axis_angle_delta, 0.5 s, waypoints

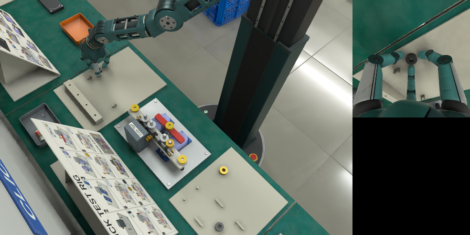R 411 -420 16, 0 0 -100, -50 86 0, 37, tips 0 -27 152, 23 13 153, -23 13 152. Base. Camera 732 405 1051, -35 -37 -86, -76 65 3

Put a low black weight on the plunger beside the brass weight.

position: 0.0 0.0 0.0; gripper: 2.0; thumb: 0.0 0.8 0.0; index: -0.8 -0.5 0.0; middle: 0.7 -0.4 0.0
base: 0.0 0.0 0.0
